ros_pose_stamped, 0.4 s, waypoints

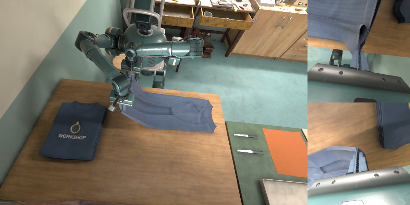R 513 -31 983, 1 -7 -100, -1 -100 7, 4. L 292 -35 982, 0 -6 -100, 0 -100 6, 4. Base. Camera 881 145 1663, -54 -2 -84, -15 99 7
right_pose: {position: {x: 0.5130, y: -0.0308, z: 0.9833}, orientation: {x: 0.999, y: -0.002, z: 0.007, w: 0.035}}
right_gripper: {position: 0.0042}
left_pose: {position: {x: 0.2921, y: -0.0353, z: 0.9820}, orientation: {x: 1.000, y: 0.000, z: 0.000, w: 0.030}}
left_gripper: {position: 0.0041}
base: {forward: 0.0000, left: 0.0000, turn_left: 0.000}

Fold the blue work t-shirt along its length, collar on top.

right_pose: {position: {x: 0.5134, y: -0.0292, z: 0.9850}, orientation: {x: 0.999, y: -0.002, z: 0.007, w: 0.035}}
right_gripper: {position: 0.0000}
left_pose: {position: {x: 0.2918, y: -0.0350, z: 0.9826}, orientation: {x: 1.000, y: -0.001, z: 0.000, w: 0.029}}
left_gripper: {position: 0.0000}
base: {forward: -0.0001, left: -0.0001, turn_left: 0.000}
